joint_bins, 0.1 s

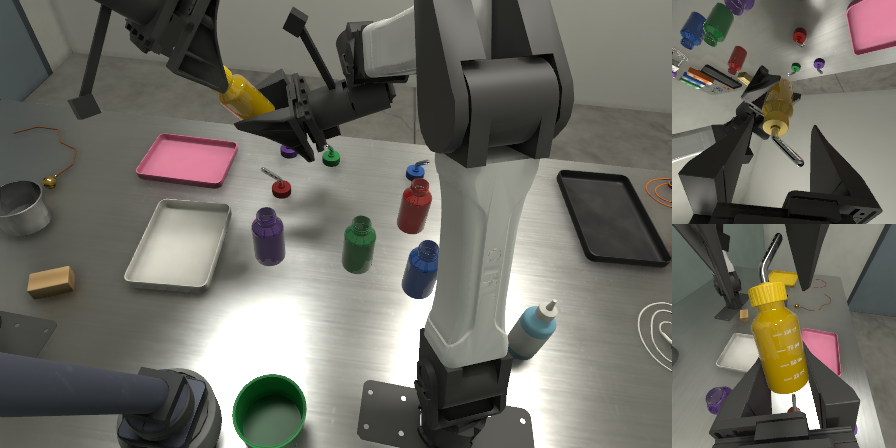R joints 23 22 101 37 23 99, 357 17 178, -24 90 -36, 92 33 20, 43. L joints 38 -10 98 44 82 1, 335 51 241, 49 -57 -65, 69 72 -11, 75. Camera -131 -181 527, 66 8 -74, 17 -98 4

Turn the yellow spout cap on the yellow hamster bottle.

128 128 128 128 128 128 129 128 129 125 130 121 90 253
